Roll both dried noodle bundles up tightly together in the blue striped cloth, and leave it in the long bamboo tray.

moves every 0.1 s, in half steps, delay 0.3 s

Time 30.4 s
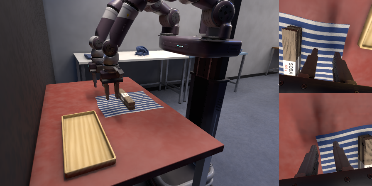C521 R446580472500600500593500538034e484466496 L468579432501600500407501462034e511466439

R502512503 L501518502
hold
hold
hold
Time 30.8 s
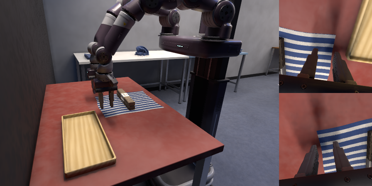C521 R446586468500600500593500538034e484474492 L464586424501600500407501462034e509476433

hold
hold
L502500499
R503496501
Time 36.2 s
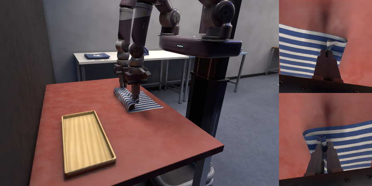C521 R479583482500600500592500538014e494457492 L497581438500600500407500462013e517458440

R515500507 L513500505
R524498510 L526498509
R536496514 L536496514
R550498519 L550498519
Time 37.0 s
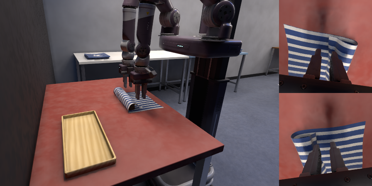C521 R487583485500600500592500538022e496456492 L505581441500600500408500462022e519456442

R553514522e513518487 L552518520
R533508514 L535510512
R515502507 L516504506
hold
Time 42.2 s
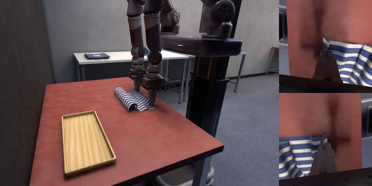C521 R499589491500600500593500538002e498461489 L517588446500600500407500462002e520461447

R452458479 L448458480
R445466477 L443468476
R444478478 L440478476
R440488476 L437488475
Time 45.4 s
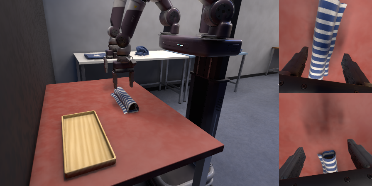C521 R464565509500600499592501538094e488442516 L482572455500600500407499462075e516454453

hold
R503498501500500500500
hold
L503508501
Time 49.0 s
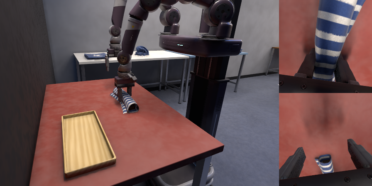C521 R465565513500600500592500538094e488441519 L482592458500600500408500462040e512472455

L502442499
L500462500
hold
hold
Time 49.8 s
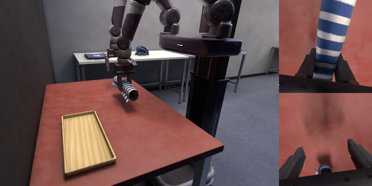C521 R465565513500600500592500538094e488441519 L482575458500600500408500462040e516457455

L503496498
hold
hold
hold
hold
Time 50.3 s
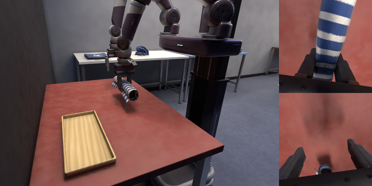C521 R465565513500600500592500538094e488441519 L482575458500600500408500462040e516457455

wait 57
B501500500
B503500500
B504500500
B505500500
B507500500
B508500500
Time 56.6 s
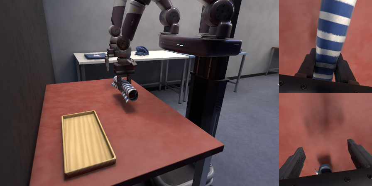C521 R464565512500600500592500538094e488441518 L482575457500600500408500462040e515457454

B509500500
B510500500
B510500500
R502498499 B510500500
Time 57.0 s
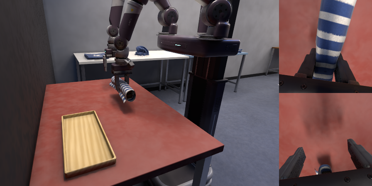C521 R461565511500600500592500538094e485441517 L479575456500600500408500462040e512457453

B510500500
B509500500
B509500500
B508500500
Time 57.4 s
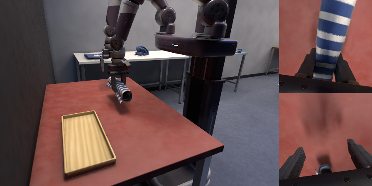C521 R457565509500600500592500538094e481441516 L474575454500600500408500462040e508457452

B507500500
B506500500
B505500500
hold
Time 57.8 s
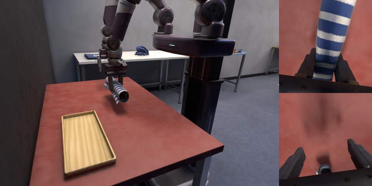C521 R454565508500600500592500538094e478441514 L471575453500600500408500462040e505457450

hold
B502500500
B504500500
B506500500
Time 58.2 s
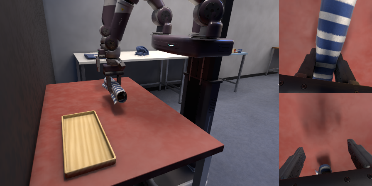C521 R452565507500600500592500538094e476441513 L469575452500600500408500462040e503457449

B508500500
B508500500
B505500500
hold
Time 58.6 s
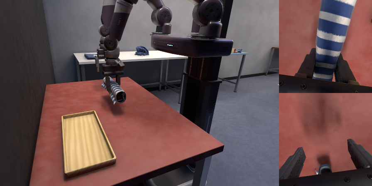C521 R450565507500600500592500538094e474441513 L468575452500600500408500462040e501457449

hold
hold
hold
hold
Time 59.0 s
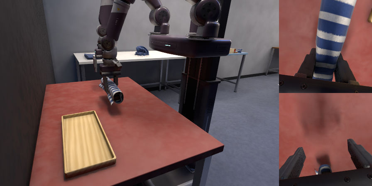C521 R448565506500600500592500538094e472441512 L466575451500600500408500462040e499457448

hold
hold
hold
hold
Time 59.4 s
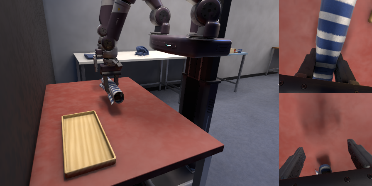C521 R449565506500600500592500538094e472441512 L466575451500600500408500462040e499457448

hold
hold
hold
hold
hold
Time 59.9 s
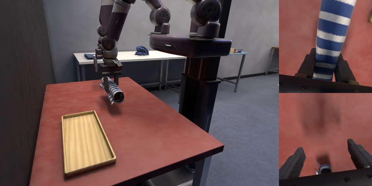C521 R449565506500600500592500538094e472441512 L466575451500600500408500462040e499457448

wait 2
L500498476
L497498449
L491500424
L489500406
L490500400
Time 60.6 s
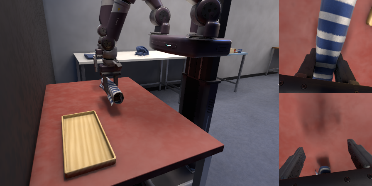C521 R449565506500600500592500538094e472441512 L466575447500600500408500462040e499457446

L490500400498498501500
L489500399
L488500401
L488500401
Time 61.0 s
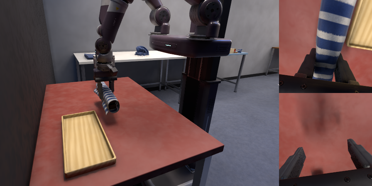C521 R449565506500600500592500538094e472441512 L463576427500600500408500461040e498459433

L490500400
L489500399498498501500
L487500400
L487510410
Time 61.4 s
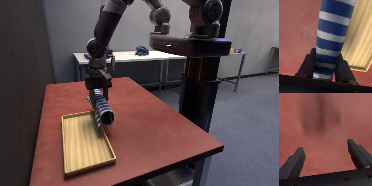C521 R449565506500600500592500538094e472441512 L460576405500600500408500461040e499463419

L485520421
L484536448498500501500
L481548476
L482544491
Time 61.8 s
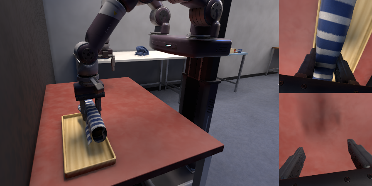C521 R449565506500600500592500538094e472441512 L457579384500600500408501460040e501471407

L484530494
L486518497
L492512498
L496506501
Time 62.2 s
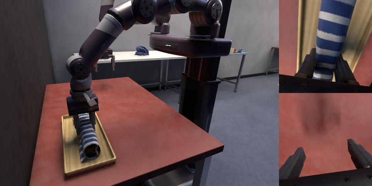C521 R449565506500600500592500538094e472441512 L453588378501600500409501460040e500486403

L498500501
hold
hold
hold
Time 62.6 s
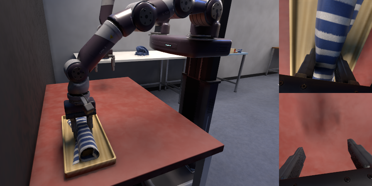C521 R449565506500600500592500538094e472441512 L451590377500600499409500460040e500492404

hold
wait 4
L503496501
hold
L501498502
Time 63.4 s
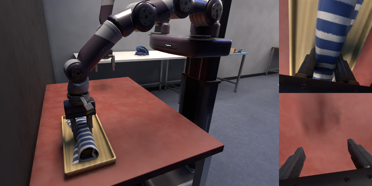C521 R449565506500600500592500538094e472441512 L451590377500600499409500460040e500492404

hold
L503496501
hold
hold
hold
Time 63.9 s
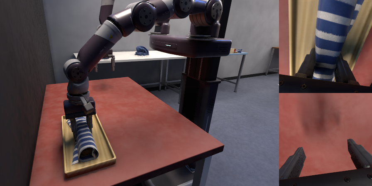C521 R449565506500600500592500538094e472441512 L451590377500600500409500460040e500492404

L503498501500500500516
hold
hold
hold
L502494503
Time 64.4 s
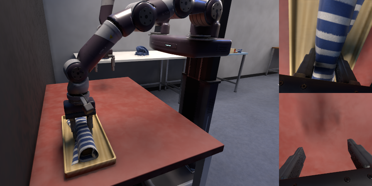C521 R449565506500600500592500538094e472441512 L451590377500600500409500460056e500492404

L502480503
L501460502
L504438502
L511424505500500500507
L532426512
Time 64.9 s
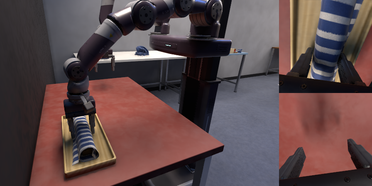C521 R449565506500600500592500538094e472441512 L451589377500600500409500460056e500490404

L555434523502500499509
L571444529
L582450531502500499508
L586454533
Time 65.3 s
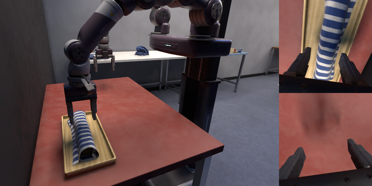C521 R449565506500600500592500538094e472441512 L454574378499600499409499460063e501472404

L584456535501500497509
L585456536
L581458534501500497505
L567466527
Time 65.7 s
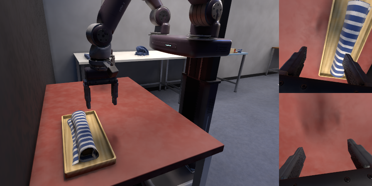C521 R449565506500600500592500538094e472441512 L470563385498600500408498460080e509452407

L551476521
L528488512
hold
hold
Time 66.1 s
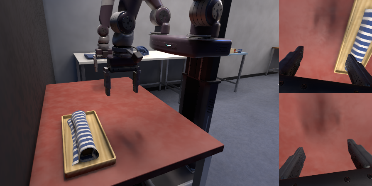C521 R449565506500600500592500538094e472441512 L487555392498600499408498460094e519438411

hold
L503498501
hold
hold
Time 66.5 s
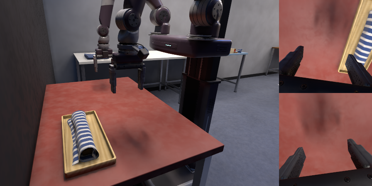C521 R449565506500600500592500538094e472441512 L490553393499600500408499460094e520436412

hold
hold
hold
hold
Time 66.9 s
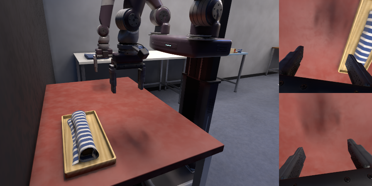C521 R449565506500600500592500538094e472441512 L490553393500600500408500460094e520436412

hold
hold
hold
hold
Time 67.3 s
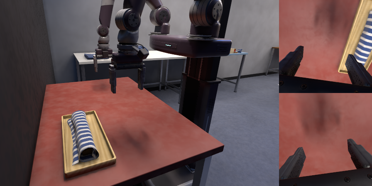C521 R449565506500600500592500538094e472441512 L490553393500600500408500460094e520436412

hold
hold
hold
hold
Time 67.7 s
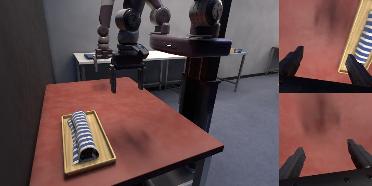C521 R449565506500600500592500538094e472441512 L490553393500600500408500460094e520436412

done
